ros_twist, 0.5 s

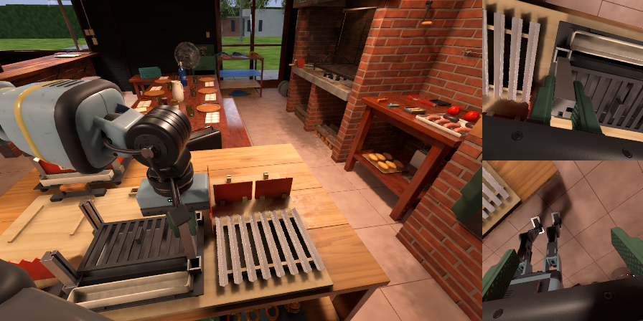R 350 -253 334, 0 0 -100, 0 -100 0, 110. L 311 205 188, 0 0 -100, -43 90 0, 20. Base. Head 17 34. Camera 102 26 527, 79 24 -56, 29 -96 0

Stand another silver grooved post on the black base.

right_twist: {linear: {x: 0.000, y: 0.000, z: 0.000}, angular: {x: 0.00, y: 0.00, z: 0.00}}
right_gripper: {position: 0.110}
left_twist: {linear: {x: 0.000, y: 0.000, z: -0.050}, angular: {x: 0.00, y: 0.00, z: 0.00}}
left_gripper: {position: 0.000}
cmd_vel: {linear: {x: 0.000, y: 0.000}, angular: {z: 0.000}}
head: {pan: 0.00, tilt: 0.00}
